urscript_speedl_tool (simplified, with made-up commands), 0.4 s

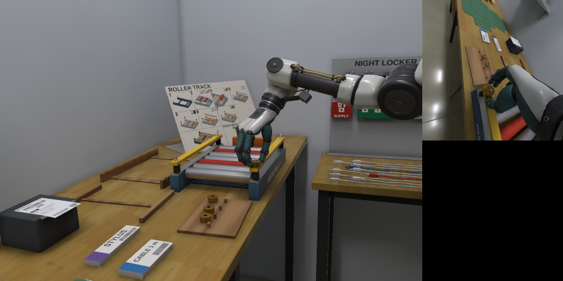R 107 272 938, -3 100 -2, -84 -4 -54, 36, tips 11 22 124, 24 73 125, 6 73 125, -10 40 66, -21 39 59. Base. Camera 380, -1 22 97, 100 4 0

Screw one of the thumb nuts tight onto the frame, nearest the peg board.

speedl(in_tool([0.001, -0.001, -0.024, 0.00, 0.00, 0.00]), a=5)
rq_move(158)
set_thumb([0.000, 0.000, 0.000])
set_index([0.000, 0.000, 0.000])
set_middle([0.000, 0.000, 0.000])
set_ring([0.000, 0.000, 0.000])
set_little([0.000, 0.000, 0.000])
set_base([-0.001, 0.001, 0.000])
